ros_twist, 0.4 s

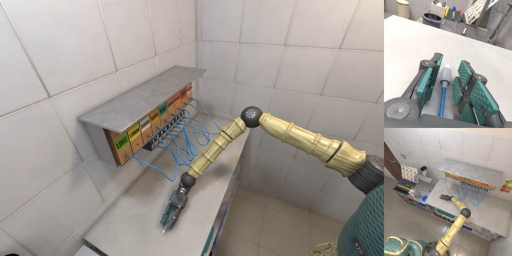R 899 -133 30, 36 86 -37, 92 -38 0, 29. Base. Camera 713 314 919, 9 -81 -57, -99 -10 -2

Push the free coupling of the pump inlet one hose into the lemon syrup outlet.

twist: {linear: {x: -0.001, y: -0.001, z: 0.000}, angular: {x: -0.01, y: 0.00, z: 0.00}}
gripper: {position: 0.019}
cmd_vel: {linear: {x: 0.000, y: 0.000}, angular: {z: 0.000}}
